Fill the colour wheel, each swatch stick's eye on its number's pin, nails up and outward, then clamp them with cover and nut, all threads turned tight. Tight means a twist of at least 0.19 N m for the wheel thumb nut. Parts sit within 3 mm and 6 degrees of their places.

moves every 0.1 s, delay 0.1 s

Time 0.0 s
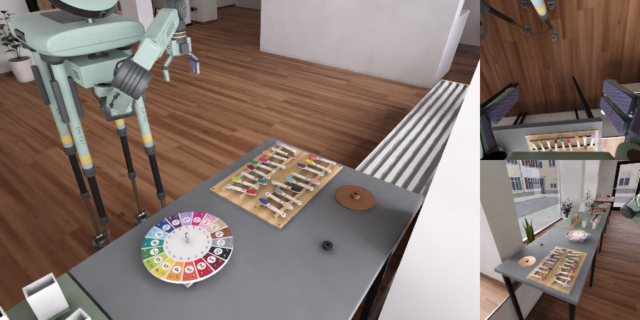C534 R442614569500600500573500569120e420588488

hold
B504501500
B513503500
B526506500
B539510500
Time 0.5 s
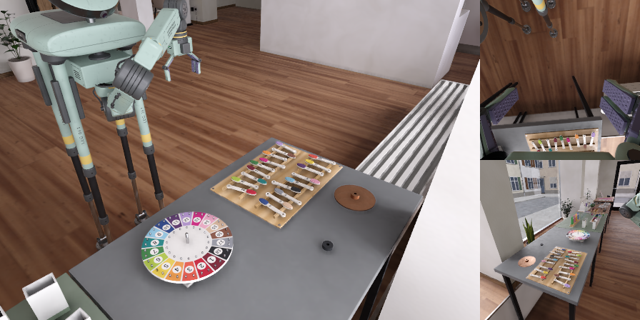C534 R444614567500600500573500569120e421588487

B550512500
B558514500
B565515499
B566516499
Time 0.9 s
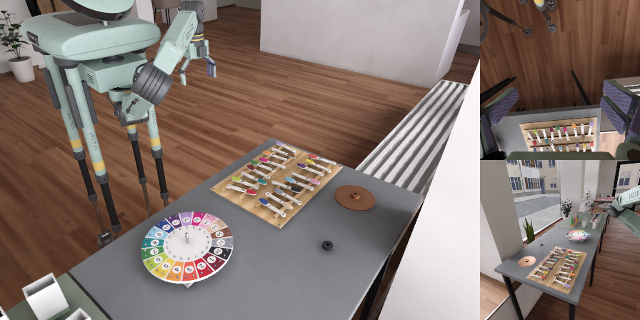C534 R463614555500600500573500569120e438588477

B564516500
B559515500
B553513500
B543510500
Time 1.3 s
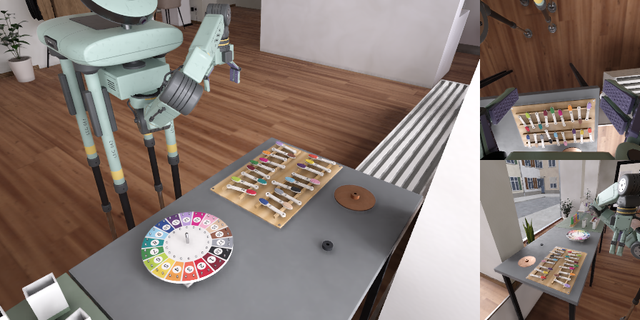C534 R485614541500600500573500569120e460588462

B531507500
B518504500
hold
hold
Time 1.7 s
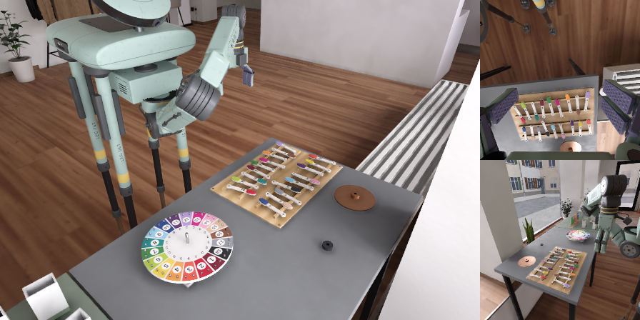C534 R495614534500600500573500569120e473588454

hold
hold
hold
hold
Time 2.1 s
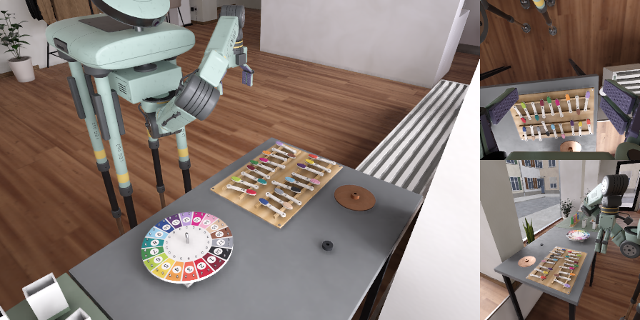C534 R495614534500600500573500569120e472588454

hold
R501502496500502500460
R502504491500505500460
R505508482500511500460
R507512475500516500460
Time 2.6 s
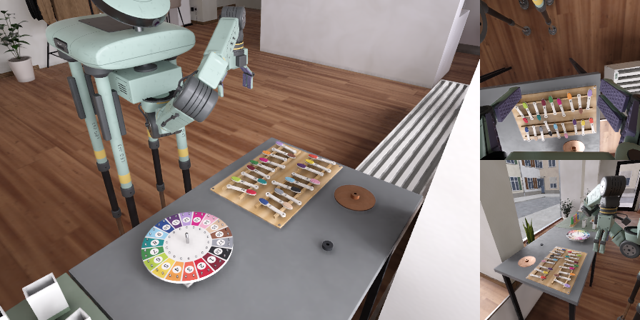C534 R495615532500600500576500565110e471588453

R508516468500524500460
R509517464500531500460
R509518462500537500460
R510518464500539500460
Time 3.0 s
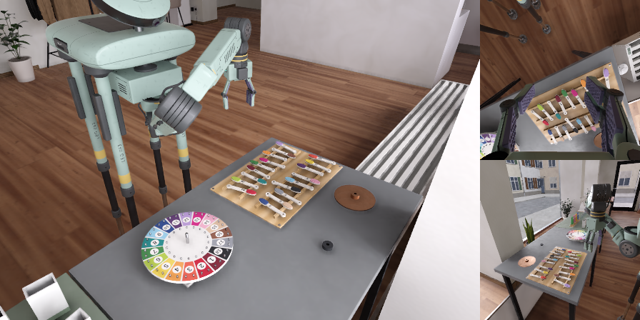C534 R499622519500600500594500533074e461592445

R509518465499540500460
R509518465499541500463
R509517465500541500500e471504493
R510518464500542499500e476508492
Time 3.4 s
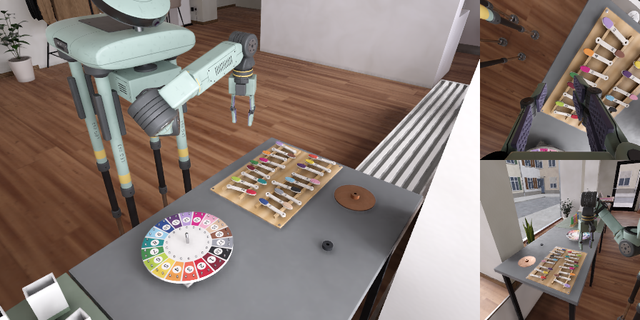C534 R503630502499600500595501469033e442593439

R510518465500541499500e477506494
R509518465499541500500e483510493
R509518464499542500500e485510494
R509518465499540500500
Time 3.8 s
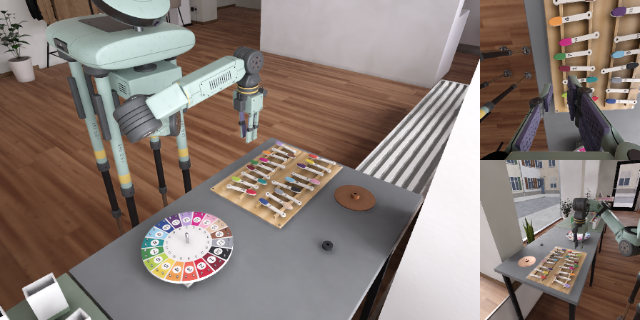C534 R506637489500600500567501426023e436596437

R509518464499541500500e486507496
R509518464500541500500e489510495
R510518465500541499500e489505498
R510518464499542499500e491506497
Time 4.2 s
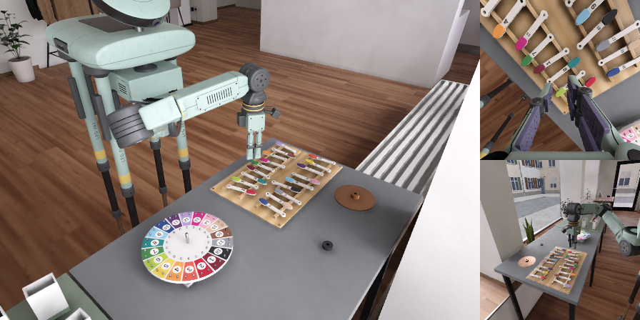C534 R510644475499600501515501401023e431599435

R509518465499541500500e496511495
R509519465500540500500e496509496
R509518464500538500500
R509516465499533500500
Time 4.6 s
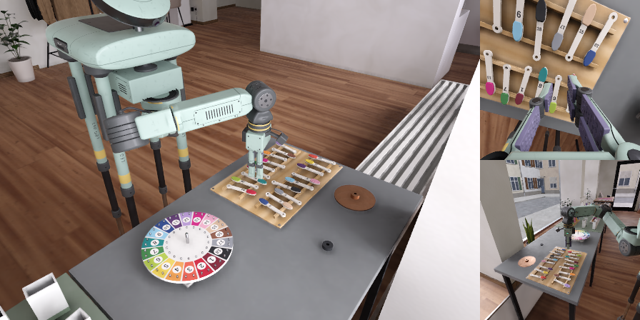C534 R514652460500600501458501409023e429602434

R509515467499526500500
R508515470499519499500
R506513478499511499500
R504511485499506500500
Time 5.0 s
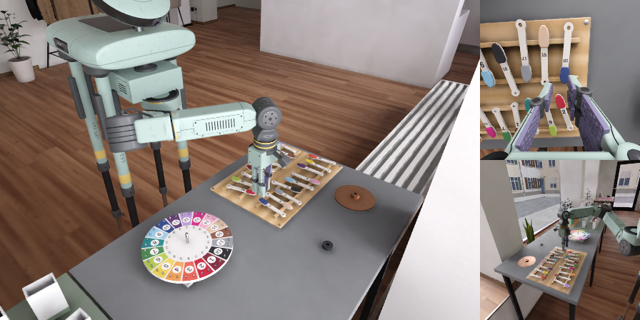C534 R518658447500600500430500428023e428603434

R502507493
R501505497500501500500
hold
hold
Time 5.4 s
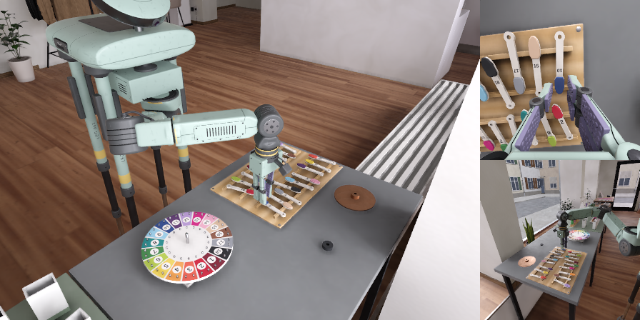C534 R518661444500600500428500431023e429604433

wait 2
R500501501
R500503501
R499505501
R499507501
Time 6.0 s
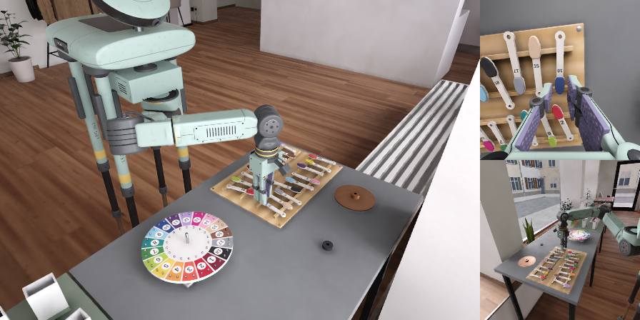C534 R518662444500600500428500431023e429604433

R499508501
R500508501
R500506500
R500504500
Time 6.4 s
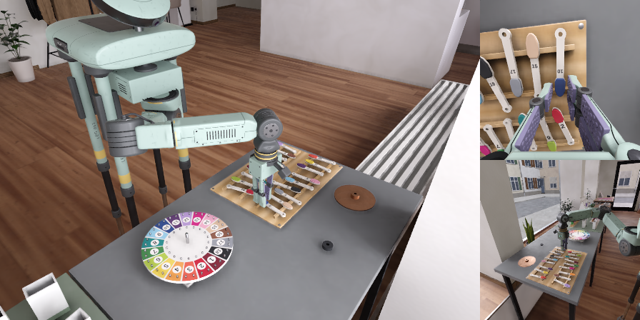C534 R518665445500600500428500431023e429605433

hold
hold
R500500500500500499489
hold
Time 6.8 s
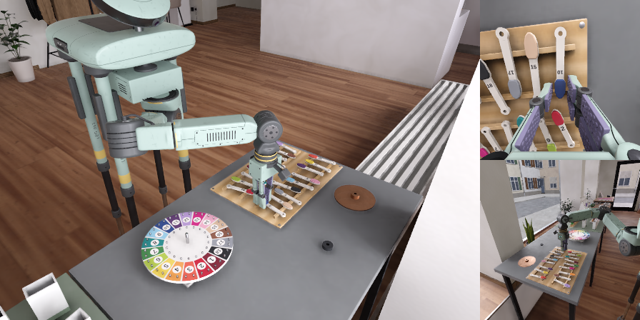C534 R518666445500600500428500431023e429606433

hold
hold
hold
hold
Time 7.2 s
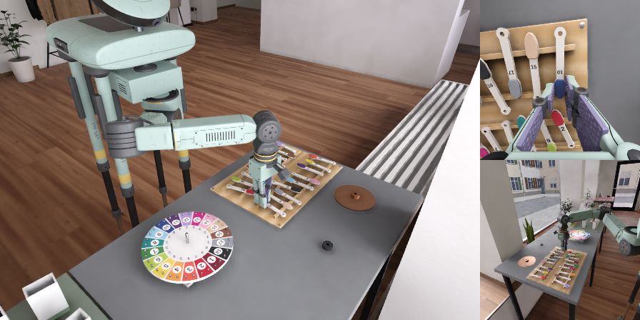C534 R518666445501600500428501431016e428606433

R500498500
R500496500
R500493500
R499490500
R495486498
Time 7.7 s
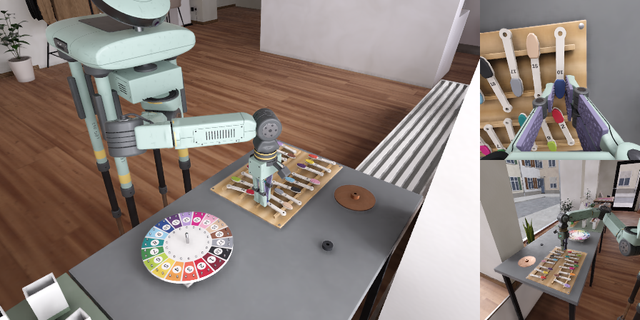C534 R518664445501600500428501431016e428605433

R489483496
R478482492500499500500
R468483489
R458485485500498501500
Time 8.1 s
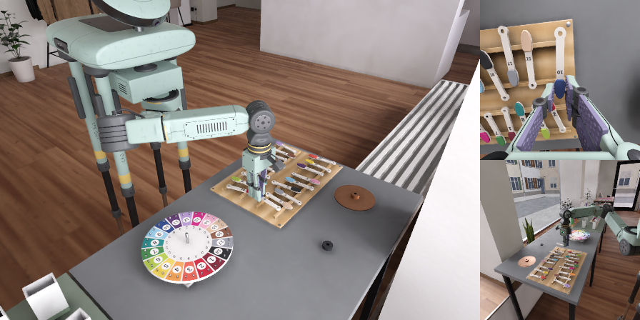C534 R512657442501600500428501430016e423603434

R450486482500498501500
R444489481500497501500
R439490479500497501500
R438491479500497501500e446513518
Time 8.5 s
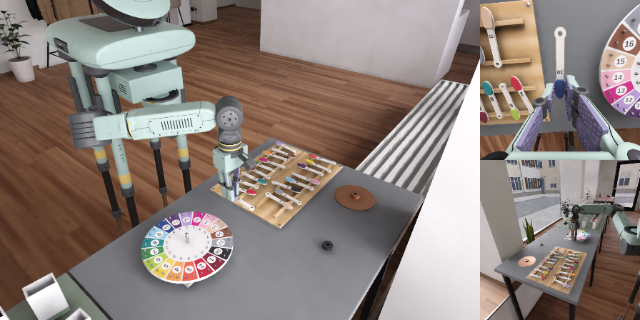C534 R491652435501600500431500428016e404603438

R438491478501497501500
R438492478501497501500
R438493478500497501500e456503530
R443497480500497501500e461496533
